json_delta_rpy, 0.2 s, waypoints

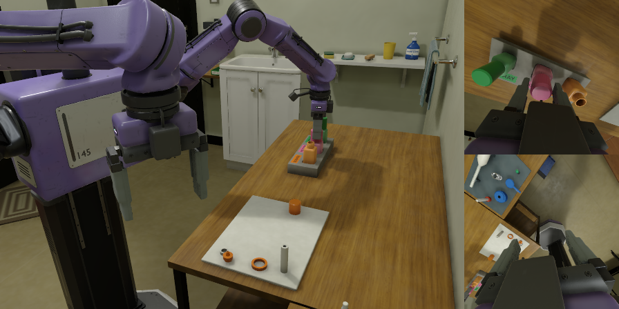R 556 -149 329, 0 0 -100, -36 -93 0, 94. L 327 672 105, 0 0 -100, 49 -87 0, 49. Base. Camera 921 -404 595, -62 66 -43, 74 67 -3

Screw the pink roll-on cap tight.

{"right": {"position": {"x": -0.1, "y": -0.3, "z": -0.1}}, "left": {"position": {"x": 0.1, "y": 0.3, "z": -0.2}, "rotation": {"roll": 0.0, "pitch": 0.0, "yaw": 35.8}}}
